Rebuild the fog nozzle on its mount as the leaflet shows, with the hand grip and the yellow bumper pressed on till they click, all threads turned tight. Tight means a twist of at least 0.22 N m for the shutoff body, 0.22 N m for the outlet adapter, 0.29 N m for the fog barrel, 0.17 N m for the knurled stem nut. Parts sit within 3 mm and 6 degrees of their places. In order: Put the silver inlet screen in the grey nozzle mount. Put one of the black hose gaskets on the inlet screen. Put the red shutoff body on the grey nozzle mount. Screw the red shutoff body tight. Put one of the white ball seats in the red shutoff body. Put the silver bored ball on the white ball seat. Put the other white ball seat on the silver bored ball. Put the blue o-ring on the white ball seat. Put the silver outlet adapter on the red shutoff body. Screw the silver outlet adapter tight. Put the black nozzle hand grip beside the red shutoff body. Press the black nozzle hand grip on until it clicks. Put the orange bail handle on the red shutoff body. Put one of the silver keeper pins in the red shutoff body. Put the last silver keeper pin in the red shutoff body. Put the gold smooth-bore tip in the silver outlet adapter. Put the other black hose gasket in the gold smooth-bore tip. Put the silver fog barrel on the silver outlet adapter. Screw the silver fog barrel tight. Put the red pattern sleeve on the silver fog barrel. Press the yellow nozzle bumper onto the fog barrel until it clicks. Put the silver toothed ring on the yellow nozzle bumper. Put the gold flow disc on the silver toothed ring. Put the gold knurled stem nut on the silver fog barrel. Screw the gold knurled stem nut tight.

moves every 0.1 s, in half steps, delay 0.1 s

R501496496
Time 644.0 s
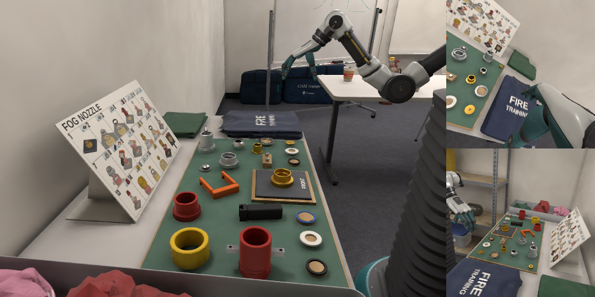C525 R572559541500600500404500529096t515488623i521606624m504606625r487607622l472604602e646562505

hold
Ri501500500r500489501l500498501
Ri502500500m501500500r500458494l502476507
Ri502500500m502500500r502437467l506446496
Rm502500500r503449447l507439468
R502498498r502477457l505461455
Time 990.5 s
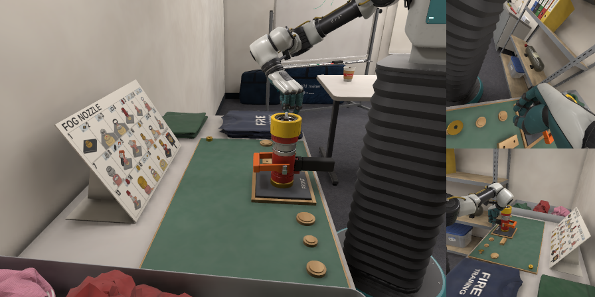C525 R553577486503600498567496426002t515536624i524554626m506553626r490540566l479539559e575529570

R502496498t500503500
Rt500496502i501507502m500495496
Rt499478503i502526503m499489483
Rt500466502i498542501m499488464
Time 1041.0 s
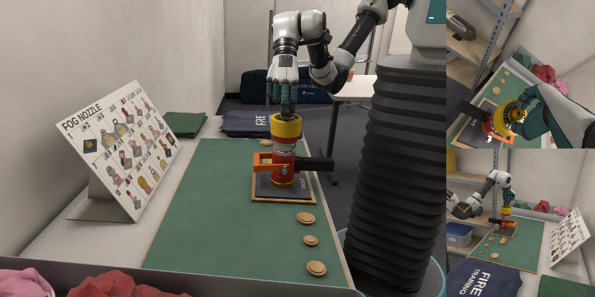C525 R540560441499600500501500400030t515524624i524569625m506569625r490541565l478539559e585550512

R502496502498386498500
R502496500498414498500t500505500i500495500m500495500
Rt500504499i499497499m499498499r500500499
R506496501500496500500t501515495i499493497m499493497r500500497l501501498
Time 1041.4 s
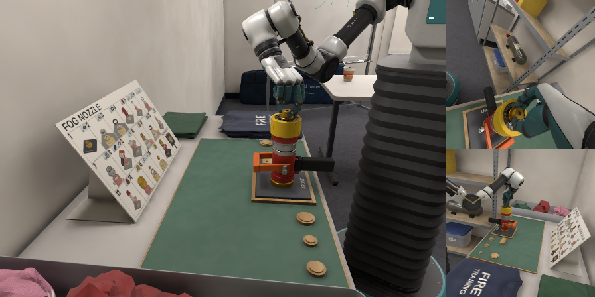C525 R540560441500600500563500422021t515529625i524564626m507564626r490540566l478539560e579540505

R505496503500508500500t502526490i498489496m499489495
R504496501500536500500t503529488i498487495m500487494r500500497l501501497
R504496499502576500500i498488496r500500497
R504494499500606500500t504528489i498487496m500486494r500500497l500500498
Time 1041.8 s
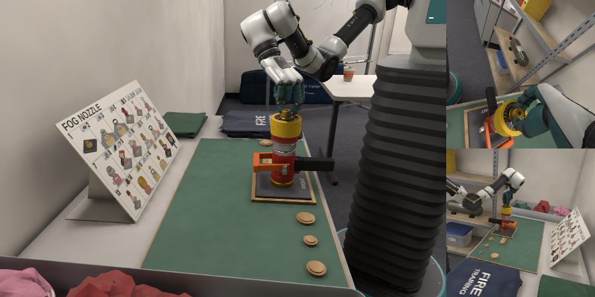C525 R540560441500600500549500413016t515532624i524562624m506563624r490540563l479540557e581545510

R504494499500614502500t504525491i498489497m499487495r500500497l500500498
R502496498500614502500t504526489i498488496m499487494r500500497l500500498
R502496498500612500500t503523491i498490496m499489495l500501498
R502496498500608500500t502517494i498492498m500492497r500501497l500501498
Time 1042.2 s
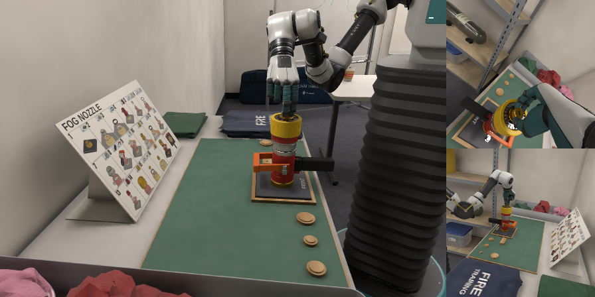C525 R540560441500600500473500404016t515532624i524562625m506563625r490540559l479540554e594555510

R500496498502606502500t502515495i498493498l500501498
R500496498502610502500t502515495m500493497l500501498
R500496500502612500500t501514496i499494498r499501499
R500496500502614500500t501515495
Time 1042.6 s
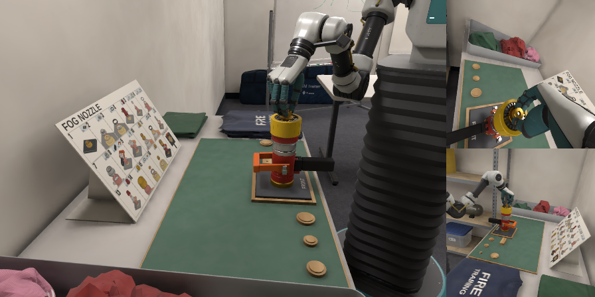C525 R540560441500600499414500448017t516531624i523563625m506563625r490541557l478541552e611557495

R500496500504616501500t501516495i499493498r500501499
R502496500504618501500t500514496i499495498m500495498r500502499
R500496502502616500500t501518494i499493498m500493497
R502496502502602500500t500512496i499495498m500495498r500501500
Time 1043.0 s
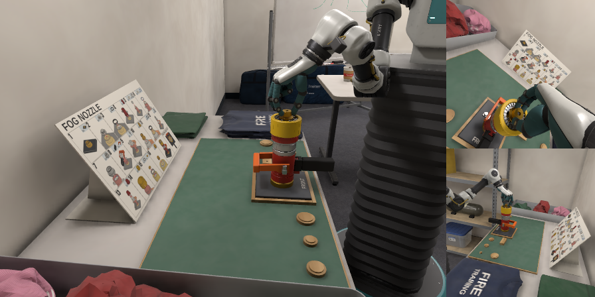C525 R540560441500600500404500527017t516531624i524563625m506562624r490543556l478542551e614549482

R501494504502560502500t500503499i500499500m500499500r500499500
R502494502502516500500t500499500i500502500m500502500
R503496503500494500500t501497500i500504500m500504500r500499500
R503496503500478500500t501497500i500505500m500505500
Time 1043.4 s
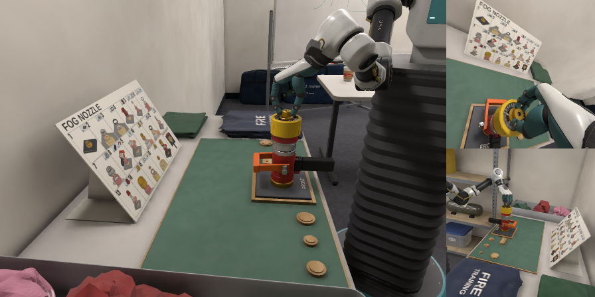C525 R540560441500600500419500558021t515528624i524563625m506563624r490542556l478542551e611545479

R504498501500440500500
R504498499500404498500
R504498499500386500500m500501500r500499502l500499501
R504496501500384502500t499499500i500501500m500501500r500497503l500500503
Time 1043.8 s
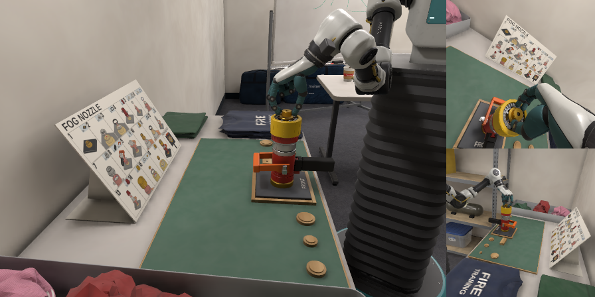C525 R540560441501600500401501514027t516525624i524567625m506568625r490542556l478542551e615553486

R504496501500384502500i500502501r500499506l500499503
R502496500500384500500m500501501l501497504
R502496500500390500500r500500503l501498505
R504496501500392500500r500500502
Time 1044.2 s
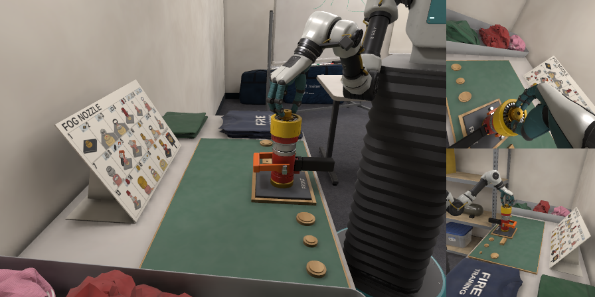C525 R540560441499600500421500438030t515525624i524569626m506569625r490540562l478539556e605557501

R506496501498394498500r500500502
R504496501498392498500r500500502l500500502
R504496501500392498500r500500502
R504498501500386498500t500503500i500495500m500496500r500500502
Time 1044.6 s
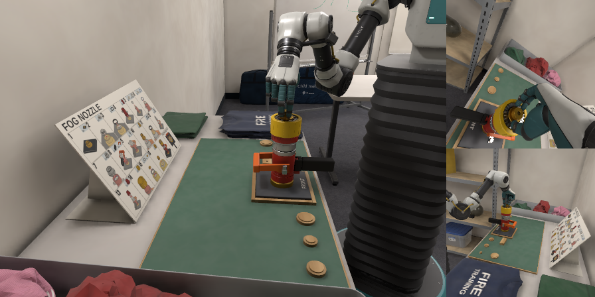C525 R540560441499600500485500401030t515524624i524569626m506569626r490540565l479539559e588552512

R502496500500384498500t500505500i500494500m500495500
R502496500498388498500i500494500m500494500
R502494500498424498500t500504500
Rt500502499i500498499m500498499
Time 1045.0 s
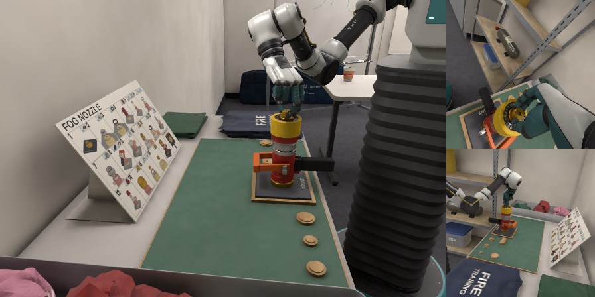C525 R540560441500600500559500419020t515528624i524563626m506564626r490540566l479539560e579541505

R503496503500500500500t501515496i499493498m500494497r500501498l500500498
R503496503500512500500t501525491i498488496m500489495r500500497l501500497
R503496503500544500500t502528489i498487495m500487494
R502496500502584500500t501522492i498489496m500488495r500500497l501501497
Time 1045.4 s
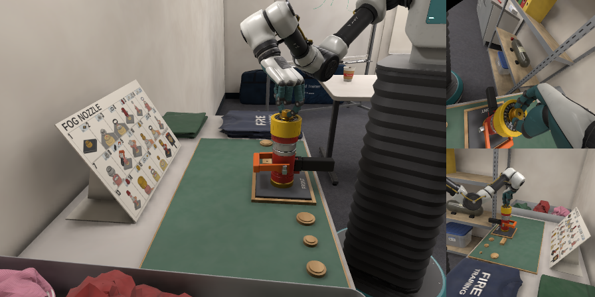C525 R540560441500600500559499419016t515531624i524561625m506563625r490540564l479539558e580543508

R504496501500610500500t501516495i498492497m499490496r500500497
R504496499500616502500t502517495i498491498m499489496r500500497l501500498
R502496500500612502500r500500497l500500498
R500496498500608500500
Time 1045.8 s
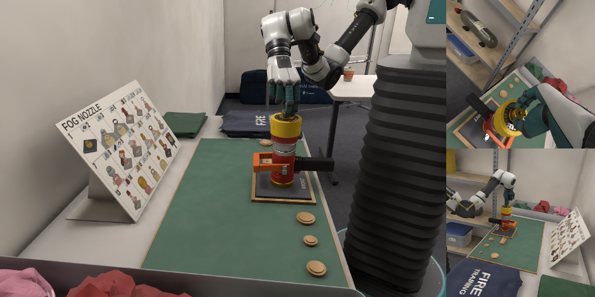C525 R541560441500600500488500401017t515531624i524561625m506564625r490540561l479540555e591554512

R500496500500606500500t502514496i499492498m500491497r500501497l500500498
R500496500502606500500t502511497i499495498m500493498l500501498
R500496502502608500500t501507498i499497499m500496498
R502498502504612501500t501505499i499498499m500497499r499501499
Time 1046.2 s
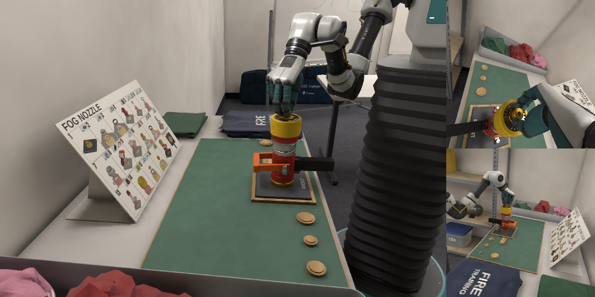C525 R540560441501600499423500436017t515530624i524561625m506563626r491541557l479540552e608557498

R502498502504614501500t501504499i499499500r499501500
R502496502504616501500t501506499i499498499r499501501l500500501
R501498504502616500500t501508498i499496499m499495498
R501498504502618502500r500501500l500501500
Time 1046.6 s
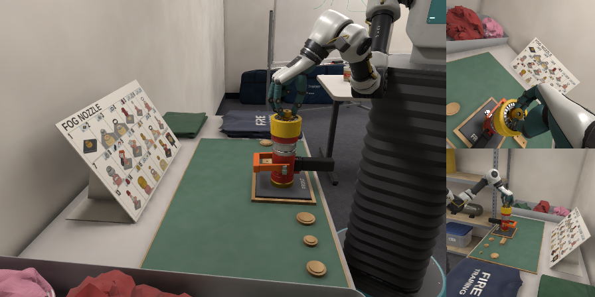C525 R540560441501600500401501510018t516529624i524562626m507563626r490542558l478541552e614551484

R502496502502598502500t501509498r500501499l500501499
R502496502502552502500t501510497i499495498r500501498
Rl500500499
hold
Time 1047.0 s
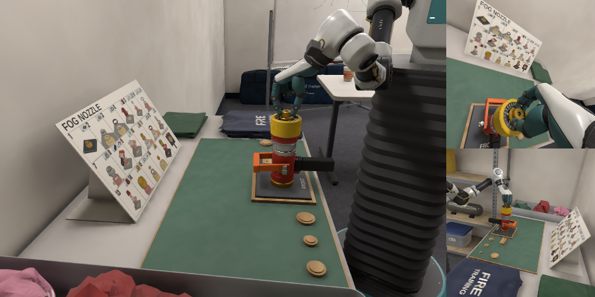C525 R540560441500600500421499561017t515529624i524561625m506562625r490543557l478542552e611545478

Rt501513496m500495498
R502494502500498500500t500508498i500497499m500497499
R502494502500494500500t500501500i500499500m500499500
R502494502500492500500t500498500i500502500m500502500
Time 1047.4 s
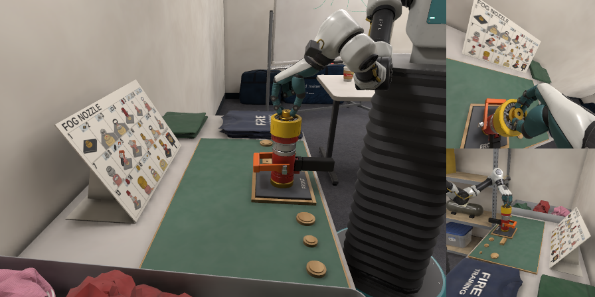C525 R540560441500600501420499560018t516529624i524562625m506562625r490543556l478542551e611545478

R502496502500490500500t500496500i500504500m500504500
R504496501500472500500t499495500i500507500m500507500r500499502l500500501
R504498499498432500500r500498504l501499504
R504498499498400500500t499498500r500499503l500499503
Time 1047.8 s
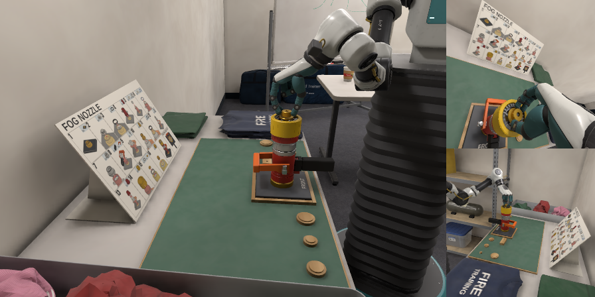C525 R540560441500600501412500548028t515524624i524567625m506567625r490542557l478541552e613548481

R504496501500384500500t500501500r500499507l501498505
R502494500500384502500t500501500l500500503
R502496500500382502500m501500500r500499505
R504498501500386500500r500500502l500500502
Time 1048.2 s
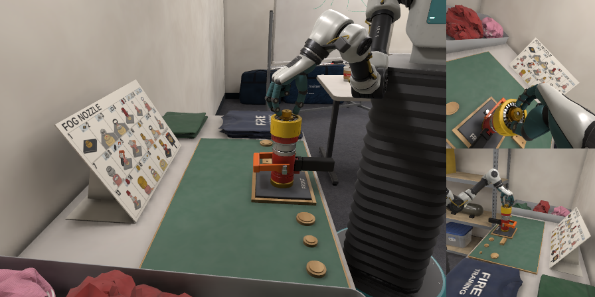C525 R540560441500600500405500470030t515524624i524569625m506569625r490541564l478540557e612556494

R504496501500390500500
R504496501498392500500
R504496501498394498500l501500501
R504496501500394498500
